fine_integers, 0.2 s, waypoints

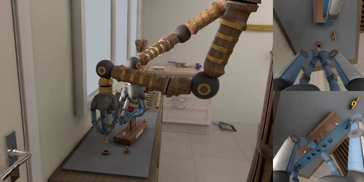R 608 29 123, 0 0 -100, -100 -6 0, 28, tips 0 -23 163, 136 0 166, 0 24 162, -134 0 167. L 621 273 128, 0 -1 -100, -67 -74 1, 8, tips 0 13 179, 13 0 179, 0 -14 179, -14 0 179. Base. Camera 67 1138 568, 41 -88 -24, -90 -43 3
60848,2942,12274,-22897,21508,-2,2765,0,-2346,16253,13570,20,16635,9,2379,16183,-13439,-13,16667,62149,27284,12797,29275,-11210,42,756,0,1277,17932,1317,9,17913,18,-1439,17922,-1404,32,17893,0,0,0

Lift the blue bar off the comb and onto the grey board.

61389,1868,12291,-22716,21714,4,1271,0,-1646,15753,12944,24,17077,-1,1458,15619,-12678,-7,17165,62137,27291,12797,29277,-11210,40,0,-100,659,17572,626,-77,17538,-83,-436,17386,-546,0,17476,8,-10,-2
